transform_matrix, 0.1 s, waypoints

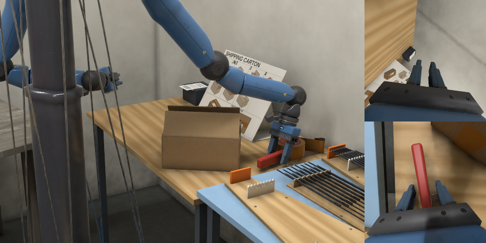R 357 -568 24, -32 12 -94, 35 94 0, 52. L 399 134 201, 96 16 -24, 14 45 88, 22. Base. Camera -1402 -1173 821, 82 46 -34, 49 -87 0
right matrix: -0.879 0.351 -0.322 0.357 0.330 0.936 0.121 -0.568 0.344 0.000 -0.939 0.024; gripper: 0.052
left matrix: -0.252 0.142 0.957 0.399 0.877 0.452 0.164 0.134 -0.409 0.881 -0.238 0.201; gripper: 0.022
base: 0.000 0.000 0.000

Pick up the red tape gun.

right matrix: -0.879 0.358 -0.315 0.357 0.335 0.934 0.124 -0.568 0.338 0.004 -0.941 0.020; gripper: 0.015
left matrix: -0.252 0.142 0.957 0.399 0.877 0.452 0.164 0.135 -0.409 0.881 -0.238 0.201
